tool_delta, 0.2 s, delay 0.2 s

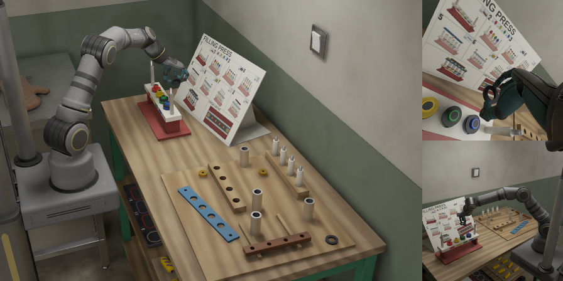R -129 907 1812, -1 100 0, 99 1 14, 19, tips 14 18 91, 15 60 92, 5 38 53. Base. Camera 1085, 0 54 84, 100 0 0

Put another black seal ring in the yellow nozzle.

R564446543500501494485t500513495i502485494m500500501 B500500500
